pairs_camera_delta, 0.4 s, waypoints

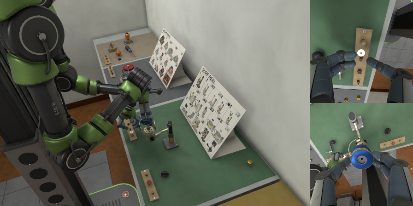R -41 45 1061, 10 78 62, 11 61 -78, 49, tips 0 -33 145, 12 33 147, -12 33 147. L -133 140 1300, 10 78 61, -94 27 -20, 21, tips 0 19 130, 12 -18 130, -12 -19 131. Base. Camera 1725, -10 -77 -62

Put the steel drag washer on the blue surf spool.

R: position x=+2 y=+9 z=+7 grip=-15 thumb thumb_x=+0 thumb_y=+9 thumb_z=-2 index index_x=+0 index_y=-7 index_z=-1 middle middle_x=+0 middle_y=-7 middle_z=-1 | L: position x=+2 y=+7 z=+7 rotation rx=+0.4 ry=-0.3 rz=+1.2 thumb thumb_x=+0 thumb_y=+0 thumb_z=+0 index index_x=+0 index_y=+0 index_z=+0 middle middle_x=+0 middle_y=+0 middle_z=+0 | base forward=+0 left=+0 turn_left=+0.0
